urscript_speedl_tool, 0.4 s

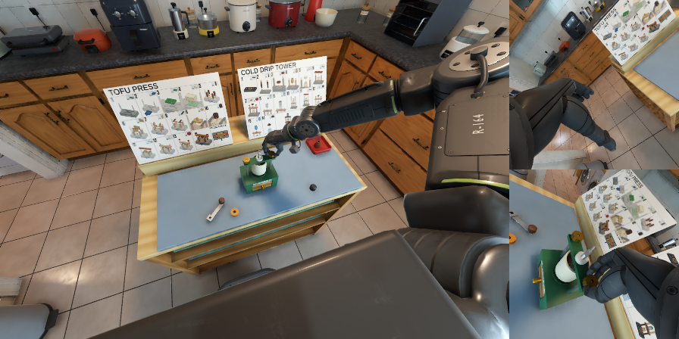R 66 498 432, 0 100 0, -88 0 48, 17, tips 13 24 104, 21 54 105, 5 55 105, -8 33 49, -18 34 44. L -546 279 46, 0 100 0, 29 0 -96, 81, tips 13 10 103, 18 -89 104, 3 -89 105, -11 -90 102, -24 -88 86. Base. Head -17 54. Camera 1465, 0 81 58, 100 0 0

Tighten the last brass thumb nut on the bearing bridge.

speedl(in_tool([-0.001, 0.000, 0.002, 0.00, 0.00, 1.74]), a=5) # right
rq_move(249) # right
set_thumb([0.003, 0.002, 0.000]) # right
set_index([-0.001, 0.003, 0.002]) # right
set_middle([0.000, -0.004, -0.002]) # right
set_ring([0.000, 0.000, 0.000]) # right
set_little([0.000, 0.000, 0.000]) # right
speedl(in_tool([0.002, 0.001, -0.001, 0.00, 0.00, 0.00]), a=5) # left
rq_move(0) # left
set_thumb([0.000, 0.000, 0.000]) # left
set_index([0.000, 0.000, 0.000]) # left
set_middle([0.000, 0.000, 0.000]) # left
set_ring([0.000, 0.000, 0.000]) # left
set_little([0.000, 0.000, 0.000]) # left
set_base([0.000, 0.000, 0.000])
set_head([0.00, 0.00])
